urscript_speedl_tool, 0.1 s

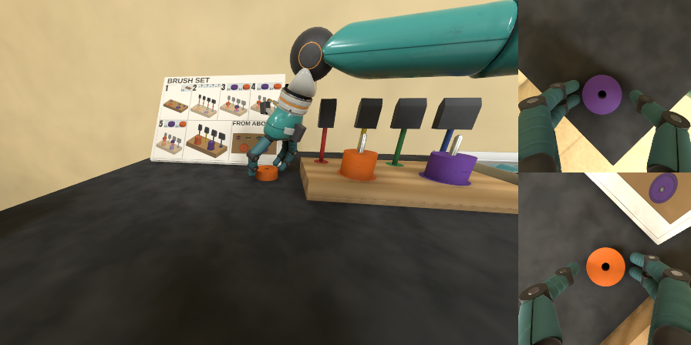R 19 132 399, -28 90 33, 76 0 65, 72, tips 0 -45 145, 12 44 147, -12 44 147. L -375 135 130, 33 91 24, 58 0 -81, 72, tips 0 45 145, 12 -44 146, -12 -44 146. Base. Head 0 20. Camera 159, 0 34 94, 100 0 0

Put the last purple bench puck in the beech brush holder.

speedl(in_tool([-0.004, 0.002, 0.011, 0.00, 0.00, 0.00]), a=5) # right
rq_move(108) # right
set_thumb([0.000, 0.000, 0.000]) # right
set_index([0.000, 0.000, 0.000]) # right
set_middle([0.000, 0.000, 0.000]) # right
speedl(in_tool([0.000, 0.000, 0.000, 0.00, 0.00, 0.00]), a=5) # left
rq_move(108) # left
set_thumb([0.000, 0.000, 0.000]) # left
set_index([0.000, 0.000, 0.000]) # left
set_middle([0.000, 0.000, 0.000]) # left
set_base([0.000, 0.000, 0.00])
set_head([0.00, 0.00])
